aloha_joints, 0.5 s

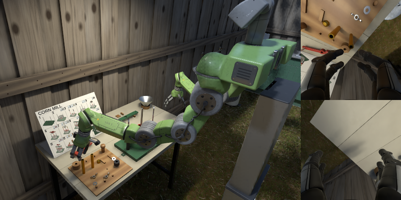R joints 23 27 18 55 142 113 69, 595 -427 134, 11 -7 -99, 63 78 1, 126, tips 18 -77 145, 18 77 145, -18 78 145, -18 -77 145. L joints 23 20 31 46 29 -100 -52, 617 428 136, 22 13 -97, -51 86 0, 36, tips 19 26 147, 18 -26 147, -18 -26 147, -18 25 146. Torso joints 814. Base. Camera -191 862 932, 56 -69 -46, -75 -66 7
[0.394, 0.345, 0.549, 0.810, 0.500, -1.737, -0.901, 0.29, 0.019, 0.026, 0.147, 0.018, -0.026, 0.147, -0.018, -0.026, 0.147, -0.018, 0.025, 0.146, 0.410, 0.471, 0.317, 0.953, 2.475, 1.964, 1.197, 1.00, 0.018, -0.077, 0.145, 0.018, 0.077, 0.145, -0.018, 0.078, 0.145, -0.018, -0.077, 0.145, 0.814, 0.000, 0.000, 0.000]

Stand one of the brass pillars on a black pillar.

[0.394, 0.344, 0.549, 0.810, 0.500, -1.737, -0.900, 0.29, 0.019, 0.026, 0.147, 0.018, -0.026, 0.147, -0.018, -0.026, 0.147, -0.018, 0.026, 0.146, 0.423, 0.508, 0.286, 0.922, 2.470, 1.929, 1.296, 1.00, 0.018, -0.077, 0.145, 0.018, 0.077, 0.145, -0.018, 0.078, 0.145, -0.018, -0.077, 0.145, 0.814, 0.000, 0.000, 0.000]
